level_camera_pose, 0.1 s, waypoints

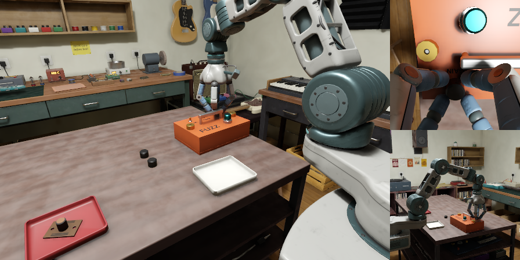R 68 258 774, 0 100 0, -98 0 18, 30, tips 0 -24 157, 24 0 157, 0 25 157, -24 0 157. Base. Camera 1222, -1 41 91, 100 3 0
R517565444500600500402500518030t500500500i500500500m500500500r500500500 B500500500

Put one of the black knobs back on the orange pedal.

R517564443500600500402500518029t500499500i501500500
